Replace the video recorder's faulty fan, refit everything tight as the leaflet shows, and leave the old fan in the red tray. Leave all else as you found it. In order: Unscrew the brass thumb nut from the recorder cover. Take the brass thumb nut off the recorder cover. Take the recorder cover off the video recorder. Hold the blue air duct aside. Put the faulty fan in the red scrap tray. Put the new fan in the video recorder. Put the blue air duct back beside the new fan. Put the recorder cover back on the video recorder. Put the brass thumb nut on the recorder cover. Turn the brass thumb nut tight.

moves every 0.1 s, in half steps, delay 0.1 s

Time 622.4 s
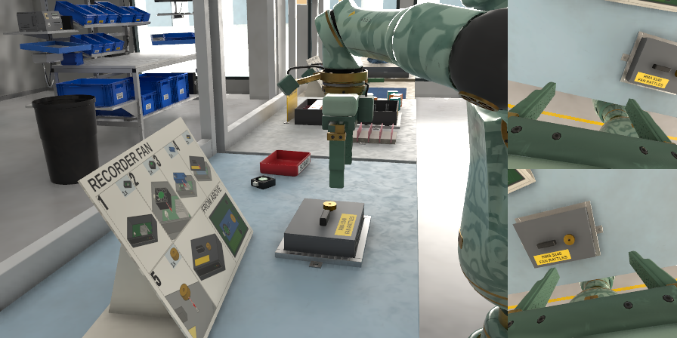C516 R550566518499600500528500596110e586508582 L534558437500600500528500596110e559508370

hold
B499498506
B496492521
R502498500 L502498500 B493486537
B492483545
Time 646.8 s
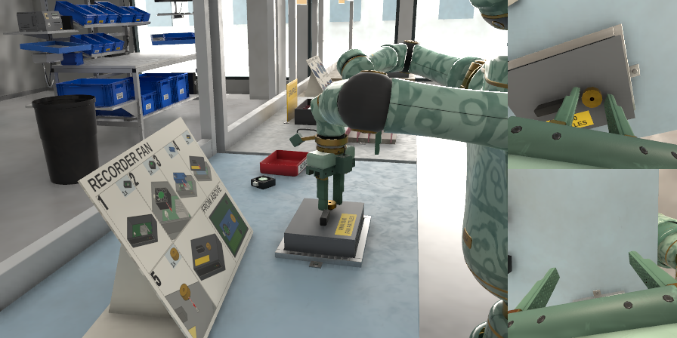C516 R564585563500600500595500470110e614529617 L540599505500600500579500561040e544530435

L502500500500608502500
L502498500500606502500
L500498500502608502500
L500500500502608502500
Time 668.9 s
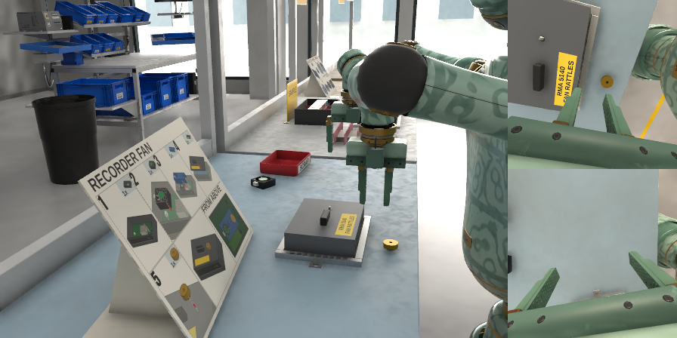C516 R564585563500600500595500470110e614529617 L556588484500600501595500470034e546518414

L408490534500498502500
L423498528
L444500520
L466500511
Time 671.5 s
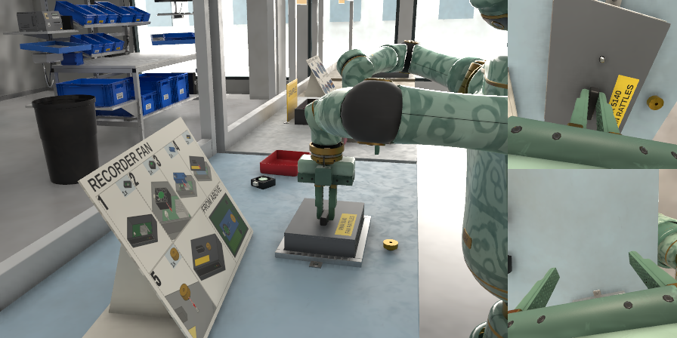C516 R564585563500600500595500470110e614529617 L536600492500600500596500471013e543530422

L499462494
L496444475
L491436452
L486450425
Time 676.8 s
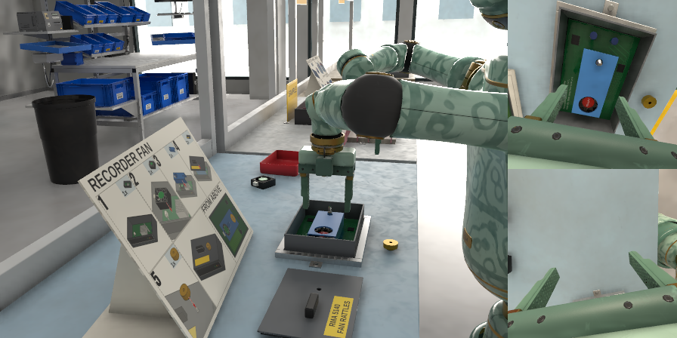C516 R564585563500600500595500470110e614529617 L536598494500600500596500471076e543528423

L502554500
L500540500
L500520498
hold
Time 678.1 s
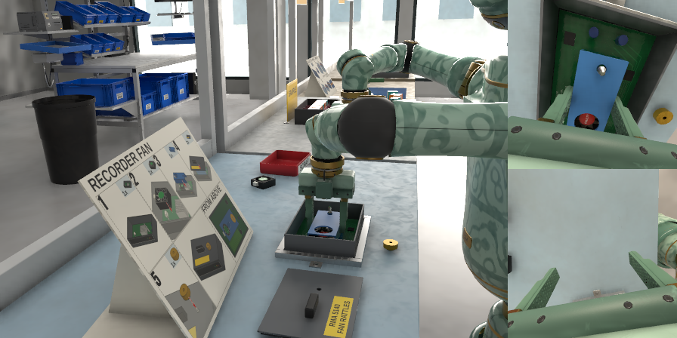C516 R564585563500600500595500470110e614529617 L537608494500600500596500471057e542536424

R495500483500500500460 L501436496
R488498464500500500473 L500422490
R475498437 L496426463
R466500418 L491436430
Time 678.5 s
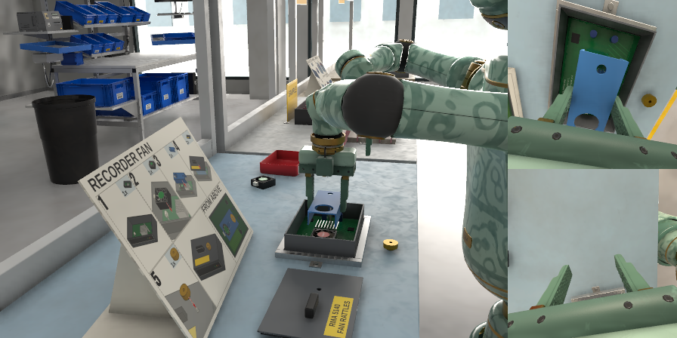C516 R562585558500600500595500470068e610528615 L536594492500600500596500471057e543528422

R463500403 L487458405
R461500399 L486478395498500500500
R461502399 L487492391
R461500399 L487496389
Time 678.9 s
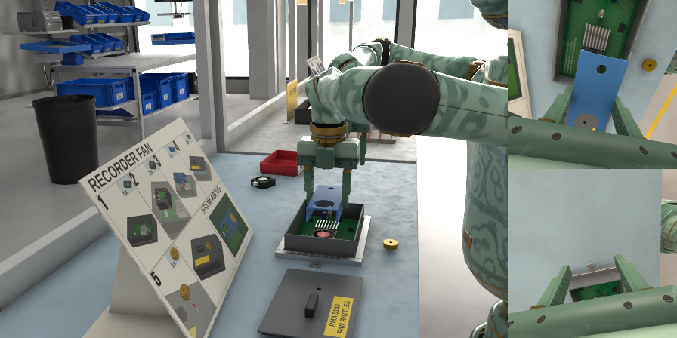C516 R554585537501600500595499470068e591526604 L534586472500600501596501471057e547522404

R461500399500498502500 L485498388
R461500399 L485500388
R459500398 L485500388
R459500398 L487498389
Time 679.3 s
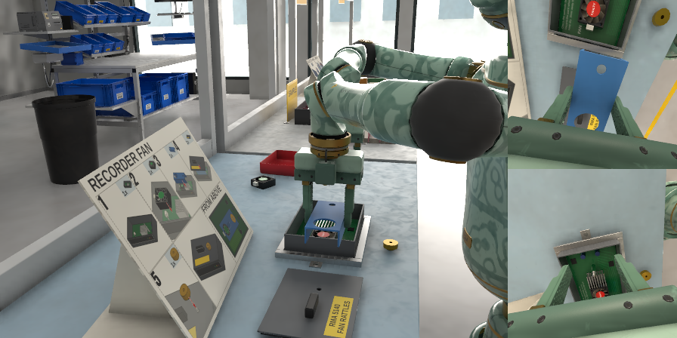C516 R546586516501600500596500470068e574526586 L531586449500600501596500471057e555525383

R459502398 L487498393
R461502399 L487500401
R462508405 L492500424
R467518416 L494500448
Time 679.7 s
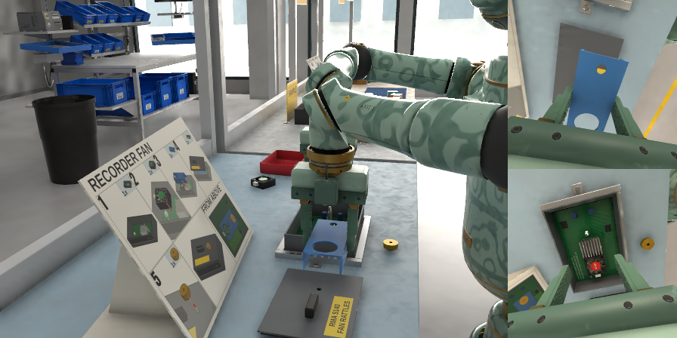C516 R537586494501600500596500470068e564526564 L528585427500600501596500471057e567529368

R480528450 L496500475
R493532483
R500522500 L502498502500500502500
R500506502
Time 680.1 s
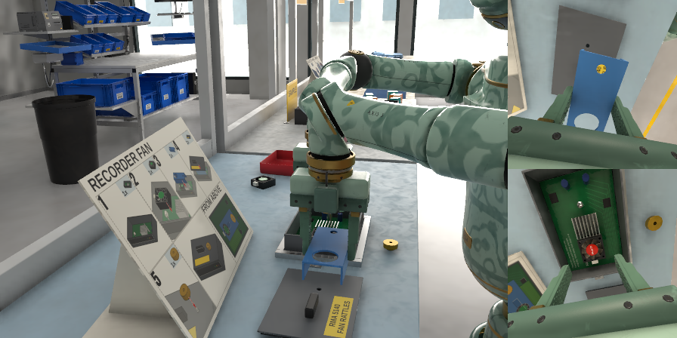C516 R534593485500600500596500470068e561530552 L527586422500600500596500471057e571530364

hold
hold
R502512502
R502526502
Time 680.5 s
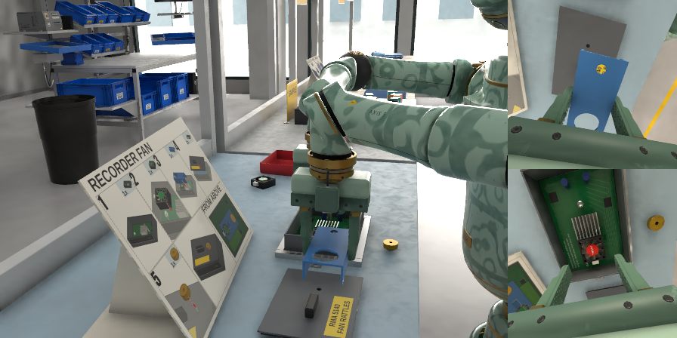C516 R534593485500600500596500470068e561531552 L528585422500600500596500471057e571530364

R504542503
R504550503500502500500
R504552503
R502546502
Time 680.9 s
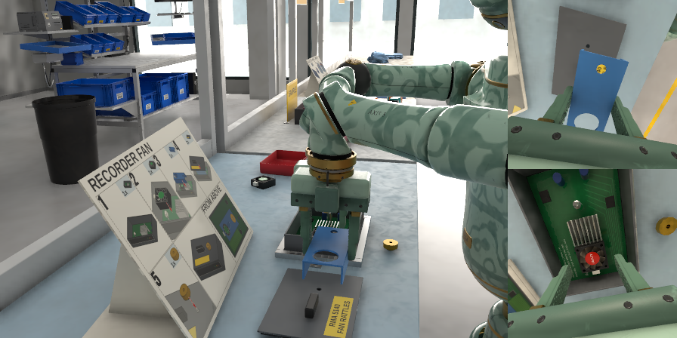C516 R534602485500600500595500470068e561536552 L528585422500600500596500471057e571530364

R502538500
R500528500
R500516500
hold
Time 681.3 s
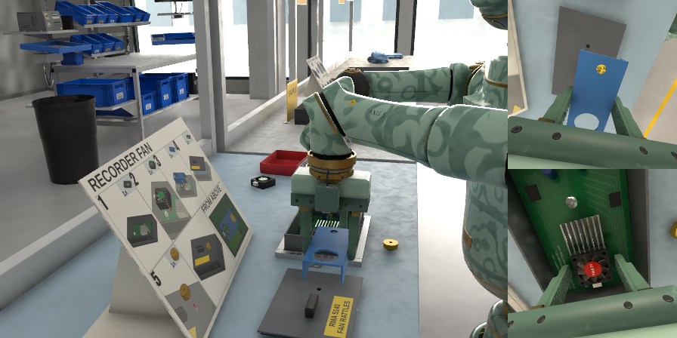C516 R534610485500600500595500470068e561541552 L528585422500600500596500471057e571530364

hold
R502498500
R502498500500500500476
hold
hold
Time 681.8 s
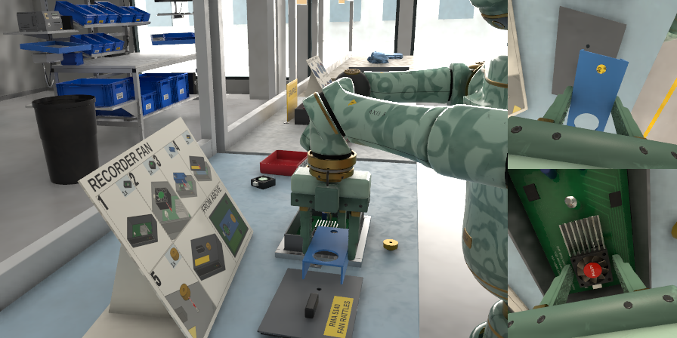C516 R534610485500600500595500470049e561541552 L528585422500600500596500471057e571530364

hold
R500496500
R500480500500500500492
R502458500
R502436502
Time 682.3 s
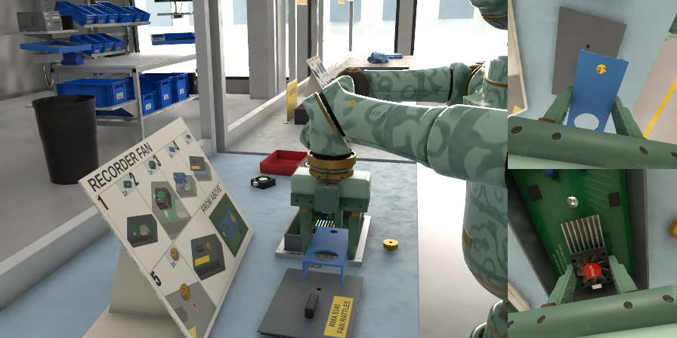C516 R534608485500600500595500470049e561540552 L527585422500600500596500471057e571530364

R501422508
R499418532500502500500
R495426560500504500500
R492448588500506498500
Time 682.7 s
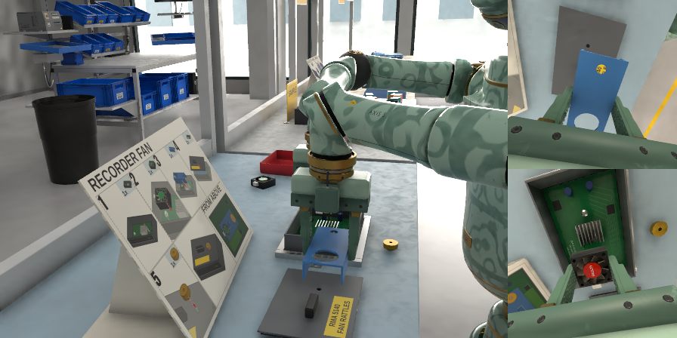C516 R534592490499600499595501469049e562531556 L528585422500600500596500471057e571530364

R492472604500506498500
R491490610500508498500
R490498612502508498500
R490500612502508500500
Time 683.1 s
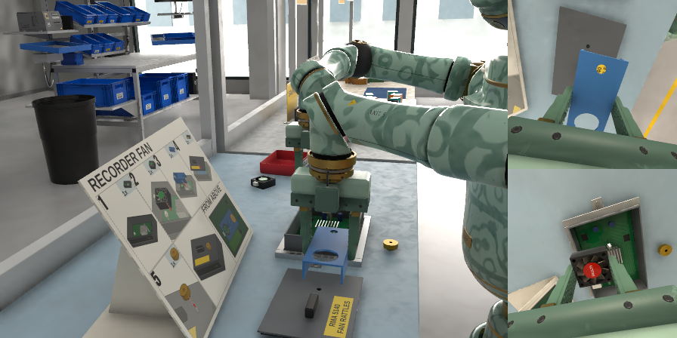C516 R531586512500600499593500464049e567526573 L528585422500600500596500471057e571530364

R490502612500506500500e539510573
R491502610500506500500e542508567
R491500610502508500500
R491498610502508500500
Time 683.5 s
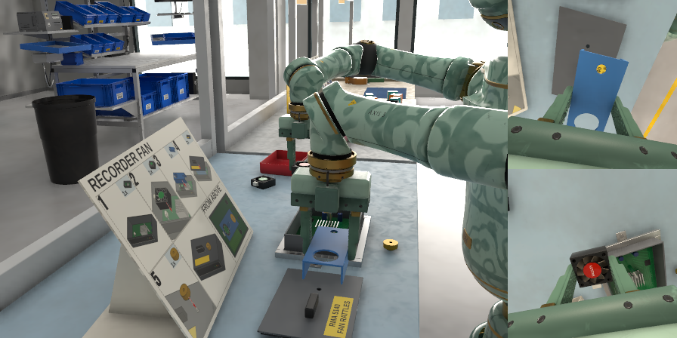C516 R529586536500600499591500459049e576526589 L527585422500600500596500471057e571530364

R491500610500508500500
R489500610500506500500
R488500612502506500500
R491498610502508500500
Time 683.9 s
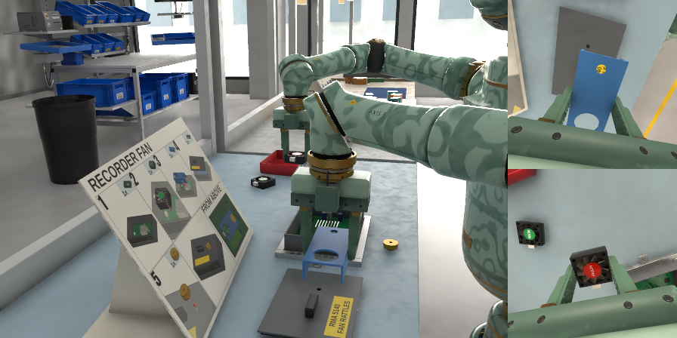C516 R526587560500600499589500455049e586527600 L528585422500600500596500471057e571530364

R491498608500508500500
R489500610500508500500
R489500610502508500500
R489500610502506500500
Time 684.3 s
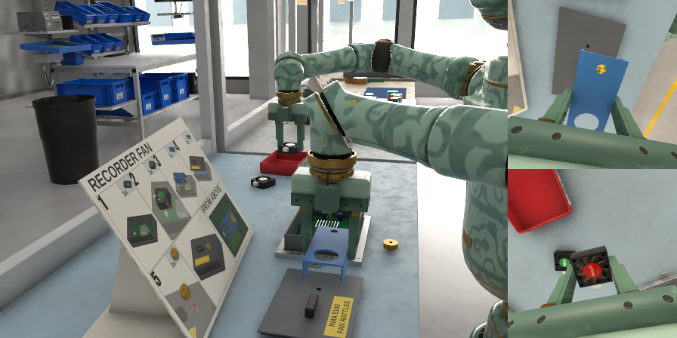C516 R524587583500600499586499449049e593527606 L528585422500600500596500471057e571530364

R489500608502506500500
R491504610502508500500
R489508608502508500500
R491526596500506500500
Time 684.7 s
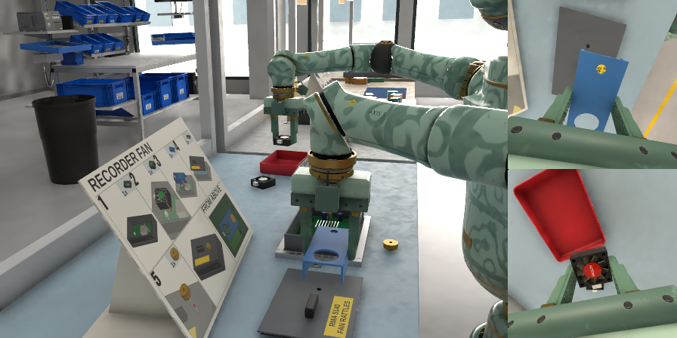C516 R522587607501600499584499445049e595528607 L528585422500600500596500471057e571530364

R492544578502504502500
R495548546
R498540514502502500500
R498524500
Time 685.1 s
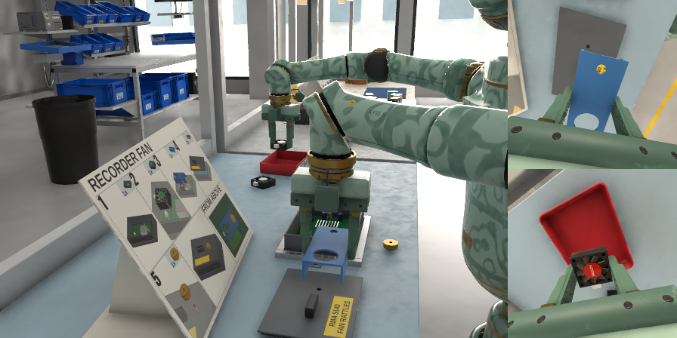C516 R520596621500600500582500443049e592533606 L528585422500600500596500471057e571530364

hold
hold
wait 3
R502498498
hold
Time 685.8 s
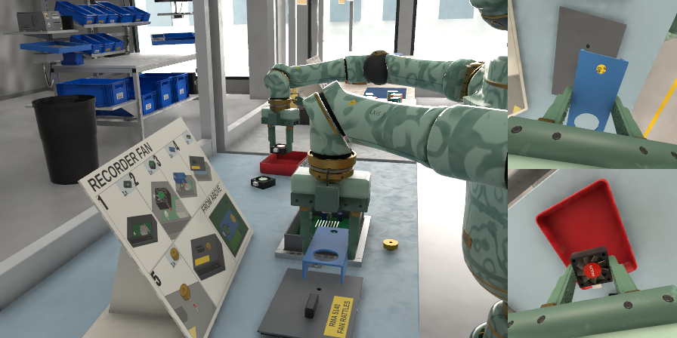C516 R520598621500600500582500443049e591535605 L528585422500600500596500471057e571530364

hold
hold
R509504509
R518514517
R521530520
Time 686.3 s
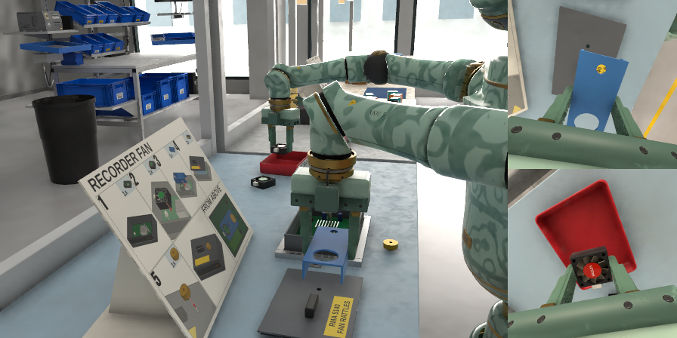C516 R521598621500600500582500443049e591535606 L527585422500600500596500471057e571530364

R516542515
R509544507
R504540503
R502530500
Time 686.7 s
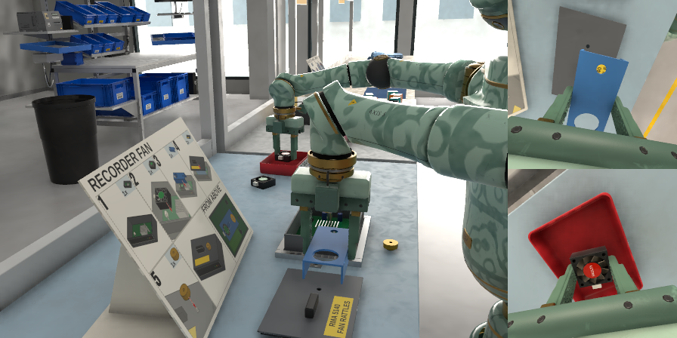C516 R524606624501600500582499443049e593539608 L528585422500600500596500471057e571530364

R500520500
R500508500
hold
hold
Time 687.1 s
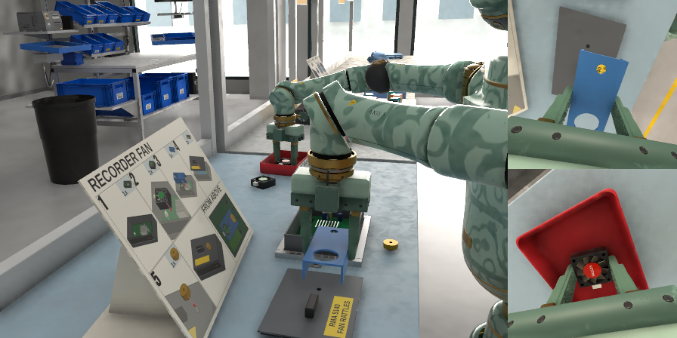C516 R524611625500600500582500442049e593541607 L528585422500600500596500471057e571530364

R502500500500500500513
hold
hold
hold
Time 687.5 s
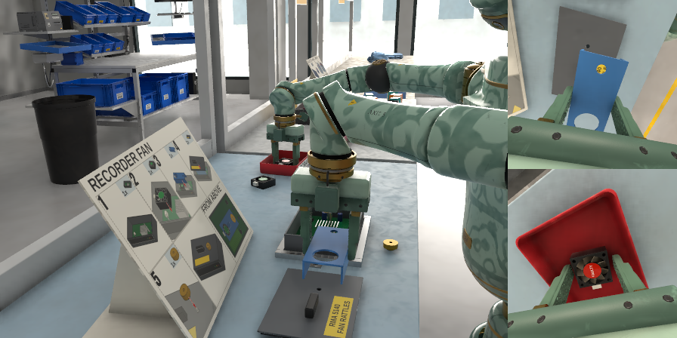C516 R524611625500600500582500443062e593541607 L528585422500600500596500471057e571530364

R500490500
R500474500
R500454498
R501434496
R494422485500502500500
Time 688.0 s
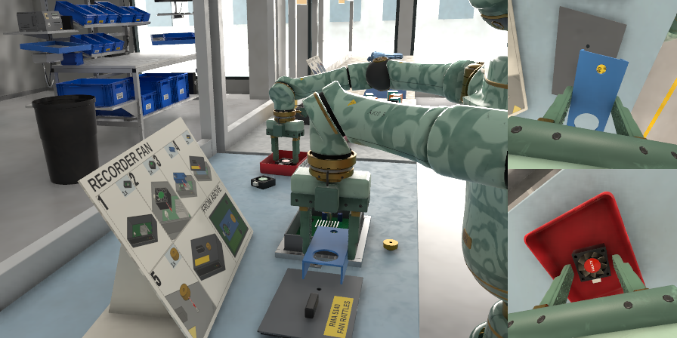C516 R524608625501600500582500443062e593539608 L528585422500600500596500471057e571530364

R485416465500504500500
R474430445500508500500
R467450428500510500500
R461472417500512500506
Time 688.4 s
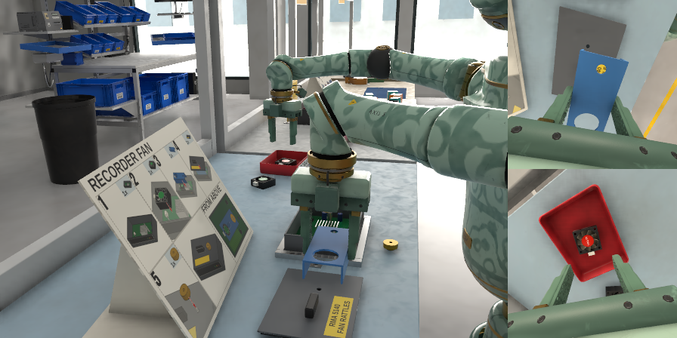C516 R521590618500600500580500440062e593531606 L528585422500600500596500471057e571530364

R457488412500514500500
R458502410500514500500
R459514411498512500500
R466530424498510500500
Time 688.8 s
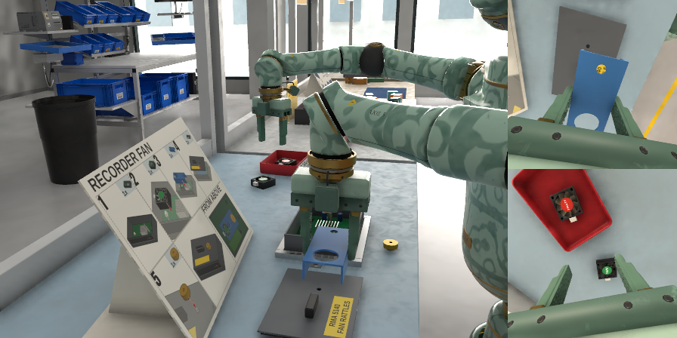C516 R512587599500600500574500432068e585529599 L528585422500600500596500471057e571530364

R473548443500508500500
R483554467500506500500
R494546487
R500528498
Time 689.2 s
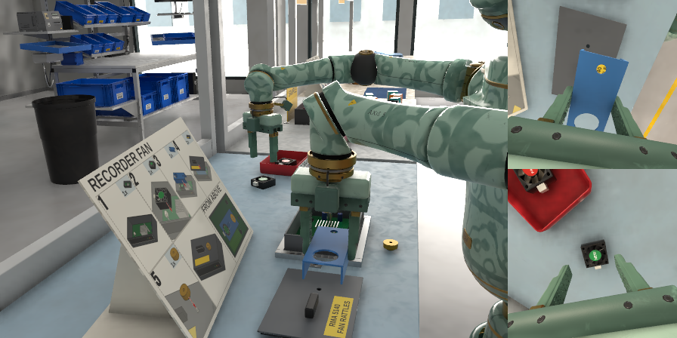C516 R506596586501600500569499428068e578534592 L527585422500600500596500471057e571530364

R502512500
hold
hold
hold
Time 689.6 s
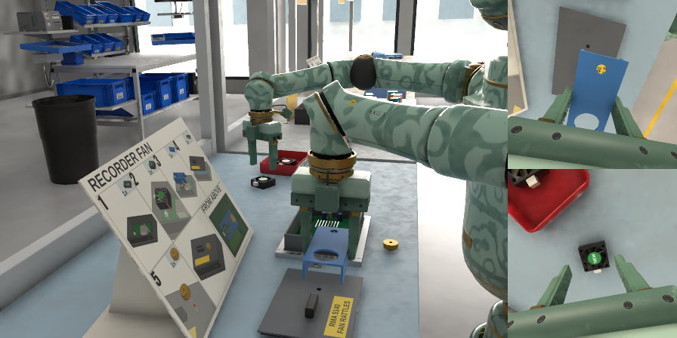C516 R505600586500600500569500428068e577536592 L528585422500600500596500471057e571530364

R501512496
R499526492500502500500
R499540492
R501546496
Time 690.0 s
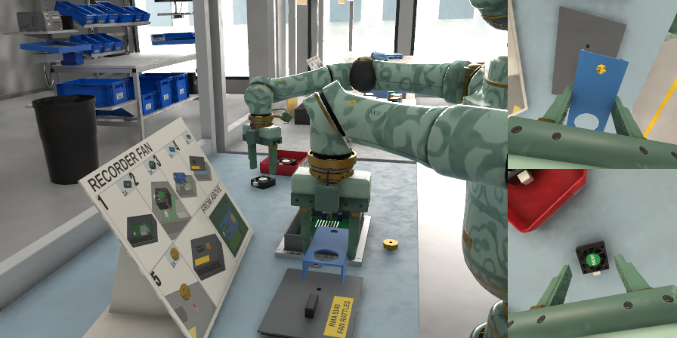C516 R505604585500600500568499427068e577538592 L528585422500600500596500471057e571530364

R502542498
R500532500
R500516500
hold
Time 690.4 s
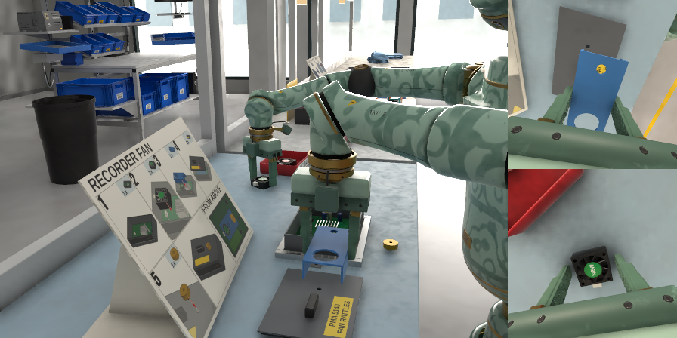C516 R505612585500600499568499427068e576543591 L528585422500600500596500471057e571530364

hold
hold
R500498500502500500476
hold
hold
